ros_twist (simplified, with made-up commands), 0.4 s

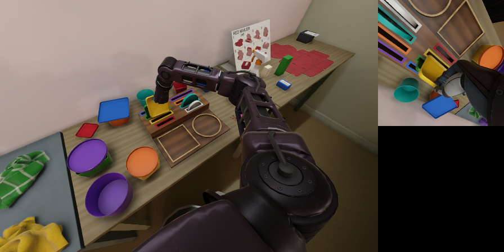R 607 -222 193, 86 11 -50, -51 20 -84, 0, tips 12 32 104, 20 42 106, 5 45 105, -9 36 47, -18 35 43. Base. Head -36 53. Camera 111 -46 628, 48 -35 -80, -59 -81 0

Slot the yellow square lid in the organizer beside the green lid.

twist: {linear: {x: 0.002, y: 0.001, z: -0.007}, angular: {x: 0.01, y: 0.02, z: 0.00}}
gripper: {position: 0.000}
thumb: {thumb_x: 0.000, thumb_y: 0.000, thumb_z: 0.000}
index: {index_x: 0.000, index_y: 0.000, index_z: 0.000}
middle: {middle_x: 0.000, middle_y: 0.000, middle_z: 0.000}
ring: {ring_x: 0.000, ring_y: 0.000, ring_z: 0.000}
little: {little_x: 0.000, little_y: 0.000, little_z: 0.000}
cmd_vel: {linear: {x: 0.000, y: 0.000}, angular: {z: 0.000}}
head: {pan: 0.00, tilt: 0.00}
